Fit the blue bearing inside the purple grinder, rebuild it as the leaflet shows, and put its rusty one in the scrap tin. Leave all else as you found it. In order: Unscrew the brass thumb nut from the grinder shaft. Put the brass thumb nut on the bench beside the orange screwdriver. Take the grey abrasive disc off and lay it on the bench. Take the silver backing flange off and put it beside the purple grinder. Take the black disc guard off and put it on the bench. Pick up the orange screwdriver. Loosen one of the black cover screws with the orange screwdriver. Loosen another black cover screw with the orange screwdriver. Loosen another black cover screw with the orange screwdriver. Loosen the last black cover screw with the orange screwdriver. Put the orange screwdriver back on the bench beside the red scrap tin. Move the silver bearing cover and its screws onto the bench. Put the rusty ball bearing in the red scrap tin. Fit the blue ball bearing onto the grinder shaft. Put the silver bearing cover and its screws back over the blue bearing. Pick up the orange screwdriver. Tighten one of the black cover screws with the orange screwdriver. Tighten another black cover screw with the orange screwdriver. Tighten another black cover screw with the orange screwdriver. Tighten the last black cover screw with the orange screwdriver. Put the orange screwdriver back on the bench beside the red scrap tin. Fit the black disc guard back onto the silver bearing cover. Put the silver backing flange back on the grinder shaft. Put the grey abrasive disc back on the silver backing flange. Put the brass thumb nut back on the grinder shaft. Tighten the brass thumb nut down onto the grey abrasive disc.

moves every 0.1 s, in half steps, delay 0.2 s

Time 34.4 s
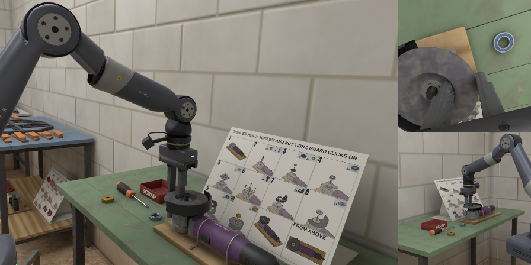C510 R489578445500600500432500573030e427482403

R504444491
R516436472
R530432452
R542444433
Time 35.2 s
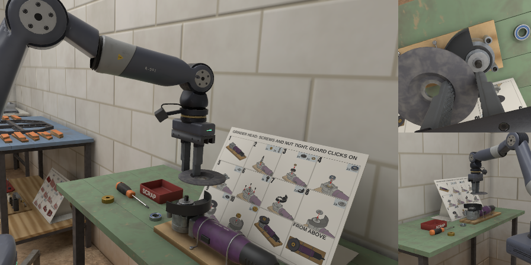C510 R501558426500600500432499573030e427479393

R560502411
R559508409
R558514409
R556518412
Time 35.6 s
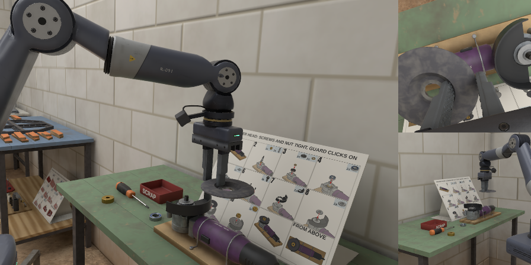C510 R515558407499600501432499573030e435482386

R556522414
R556530414
R555536416
R553544418
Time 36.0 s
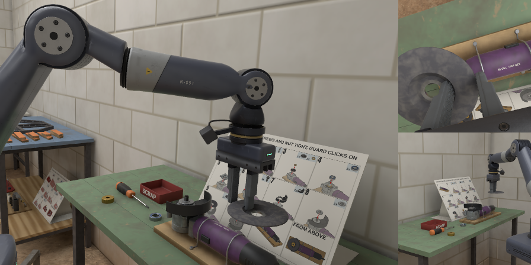C510 R529565386499600501432499573030e445490379

R550550421
R547558426
R544566433
R536576443
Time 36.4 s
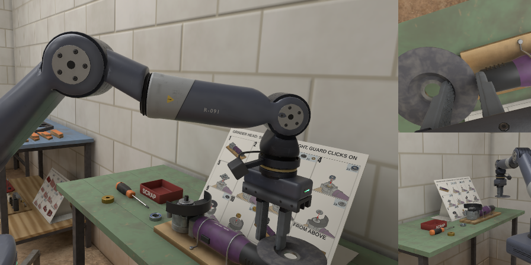C510 R539575371499600501432499573030e456501372

R528584453
R518578471
R509568486
R503550493
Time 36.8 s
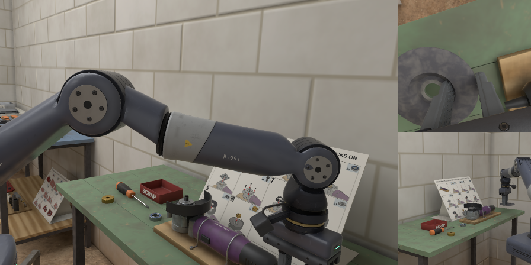C510 R546594361500600501432499573030e464514367

R500536498
R498522500
R498514500
R498506500
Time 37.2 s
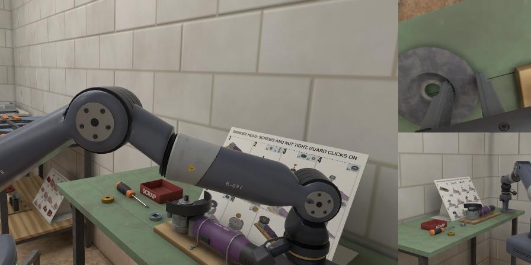C510 R546602360500600500432500573030e466518366

hold
hold
R498498500
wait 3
R500498500500500500510
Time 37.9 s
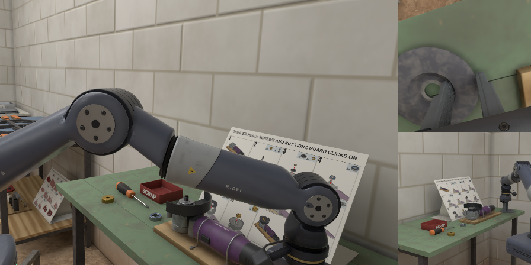C510 R546602360500600500432500573030e466518367

hold
hold
R498498498
R498492498
R496474501
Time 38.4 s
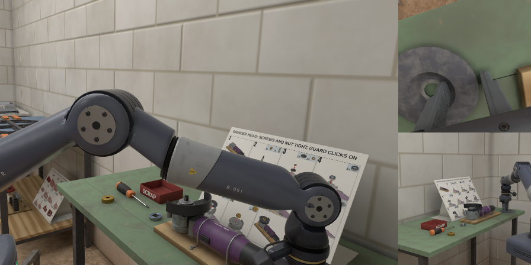C510 R546602360500600500432500573040e466518367

R494452508
R486432520500502500503
R476422532500502500505
R466424549
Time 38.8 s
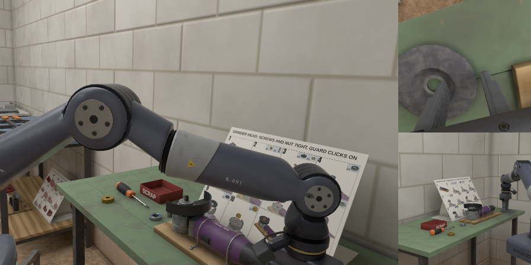C510 R545593362500600500432500574043e464513368

R457432565
R449442575
R446452580500498500504
R446462580
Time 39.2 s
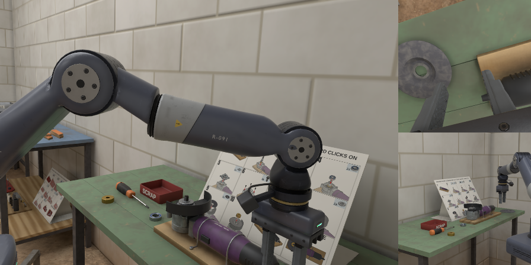C510 R536578375500600500433500574045e455499374

R443466585
R441472585
R442476587500500502504
R443480585
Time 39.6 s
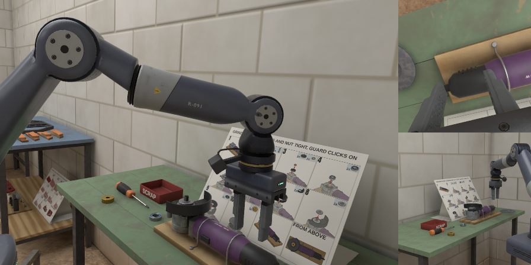C510 R526572391501600500432501573049e444489382

R443484585
R442488587502500500500
R440492589502500500504
R442498587
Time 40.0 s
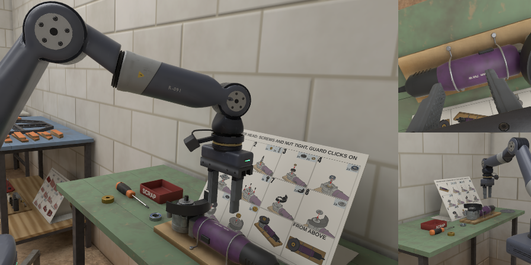C510 R514568410500600500432500573053e436483389

R443504585
R448510577
R456516561
R470522541
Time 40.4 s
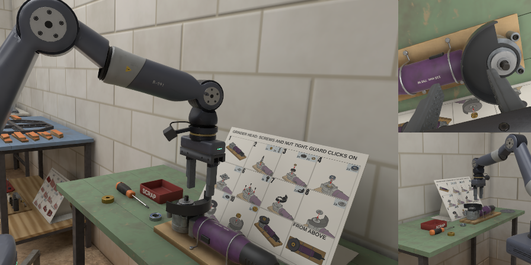C510 R501569429500600500432500573057e430481396

R484520520
R494510508
hold
R498498498
